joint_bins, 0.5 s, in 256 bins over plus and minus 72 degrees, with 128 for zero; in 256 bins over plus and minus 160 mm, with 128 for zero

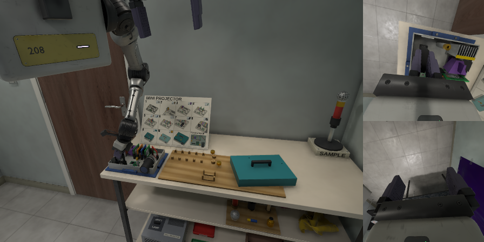R joints 100 14 -81 104 -81 91 -23, 437 51 651, 5 14 -99, 91 40 11, 94. L joints -40 39 -43 107 23 -61 66, -88 210 81, -40 -17 -90, -39 92 0, 14. Torso joints 693. Base. Camera 702 -264 640, -56 72 -41, 80 60 -4

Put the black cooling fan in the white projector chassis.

128 128 128 128 128 128 128 255 130 126 128 123 129 130 126 22 128 128 128 128
